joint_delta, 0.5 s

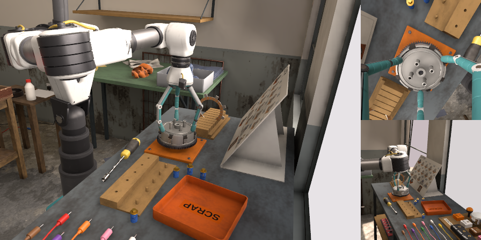R joints 103 30 -89 120 99 -91 -90, 489 -11 86, 0 0 -100, -100 0 0, 102, tips 0 -54 199, 52 29 199, -51 29 199. Torso joints 291. Base. Camera 848 -803 482, -37 84 -40, 91 42 4

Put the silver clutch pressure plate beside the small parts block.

R503501503500504497500492t500499500i495498500m505498500 B500500500
